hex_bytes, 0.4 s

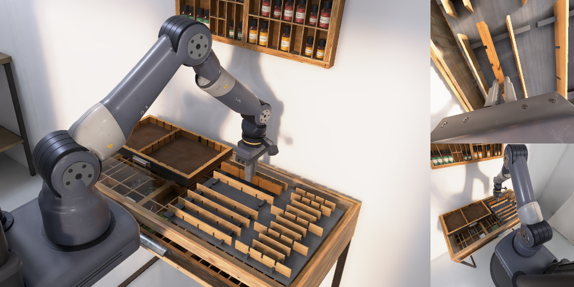R 127 740 1057, 0 100 1, -60 0 -80, 11. Base. Camera 780, 1 51 86, 100 -3 0

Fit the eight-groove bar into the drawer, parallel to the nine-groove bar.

71D7FD6BE8018026BDFFF800800800
